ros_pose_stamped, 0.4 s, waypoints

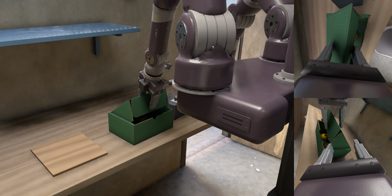R 457 -140 150, 45 88 -18, 72 -23 66, 66. L 464 2 139, 41 -17 -90, -91 -1 -41, 60. Base. Camera -309 658 538, 71 -60 -36, -64 -76 0
right_pose: {position: {x: 0.4567, y: -0.1402, z: 0.1504}, orientation: {x: -0.468, y: -0.610, z: -0.628, w: 0.115}}
right_gripper: {position: 0.0662}
left_pose: {position: {x: 0.4637, y: 0.0022, z: 0.1391}, orientation: {x: -0.679, y: 0.698, z: -0.208, w: 0.089}}
left_gripper: {position: 0.0600}
base: {forward: 0.0000, left: 0.0000, turn_left: 0.000}

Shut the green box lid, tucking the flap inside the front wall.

right_pose: {position: {x: 0.4372, y: -0.1632, z: 0.1473}, orientation: {x: -0.535, y: -0.570, z: -0.624, w: -0.008}}
right_gripper: {position: 0.0528}
left_pose: {position: {x: 0.4380, y: 0.0018, z: 0.1130}, orientation: {x: -0.677, y: 0.687, z: -0.236, w: 0.118}}
left_gripper: {position: 0.0589}
